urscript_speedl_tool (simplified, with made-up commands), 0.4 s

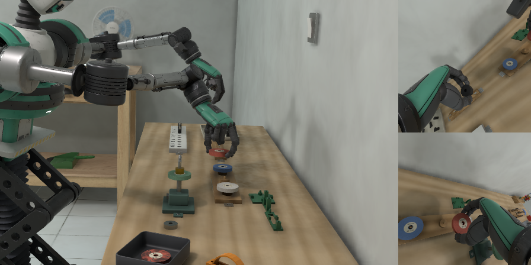R 74 378 1485, 1 100 0, 83 -1 -56, 50, tips 15 11 124, 24 77 126, 6 76 126, -10 41 58, -21 40 53. L 41 286 1786, 0 100 0, -99 0 16, 26, tips 15 -24 124, 24 -64 125, 6 -65 126, -10 -43 56, -22 -42 51. Base. Camera 1282, 1 22 98, 100 -4 0

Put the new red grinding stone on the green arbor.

right: speedl(in_tool([-0.197, -0.007, -0.120, -0.01, 0.00, -0.42]), a=5)
right: rq_move(160)
right: set_thumb([0.000, 0.000, 0.000])
right: set_index([0.000, 0.000, 0.000])
right: set_middle([0.000, 0.000, 0.000])
right: set_ring([-0.003, 0.002, -0.002])
right: set_little([0.000, 0.000, 0.000])
left: speedl(in_tool([0.000, 0.000, 0.000, 0.00, 0.00, 0.00]), a=5)
left: rq_move(225)
left: set_thumb([-0.002, -0.002, -0.002])
left: set_index([0.000, 0.000, 0.000])
left: set_middle([0.000, 0.000, 0.000])
left: set_ring([0.000, 0.000, 0.000])
left: set_little([0.000, 0.000, 0.000])
set_base([0.000, 0.000, 0.000])
